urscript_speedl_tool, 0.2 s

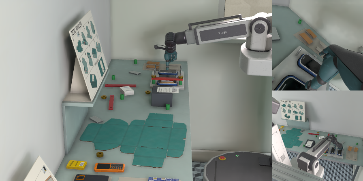R 200 872 2639, 0 100 0, 10 0 100, 63, tips 16 -8 122, 15 104 118, 6 36 87, -9 30 77, -18 31 69. Base. Camera 941, 0 37 93, 100 0 0

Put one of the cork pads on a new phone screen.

speedl(in_tool([0.001, 0.008, -0.021, 0.00, 0.00, 0.00]), a=5)
rq_move(86)
set_thumb([-0.003, 0.020, -0.002])
set_index([0.001, -0.015, 0.004])
set_middle([0.000, 0.000, 0.000])
set_ring([0.000, 0.000, 0.000])
set_little([0.000, 0.000, 0.000])
set_base([0.000, 0.000, 0.00])
